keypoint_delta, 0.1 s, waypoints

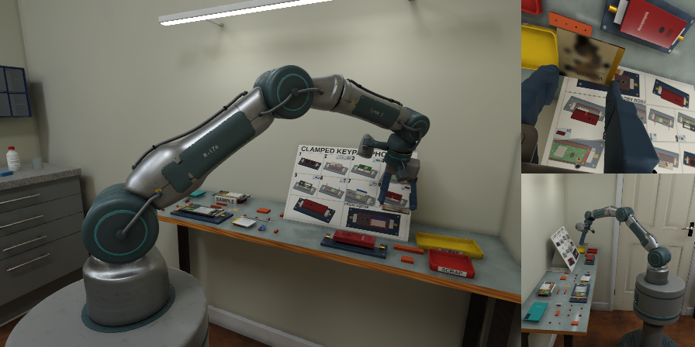R 384 271 864, -2 94 33, -90 -16 41, 69. Base. Camera 405, 0 22 98, 100 -1 0

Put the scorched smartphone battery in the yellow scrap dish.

R499499500497500502505502499 B499425500
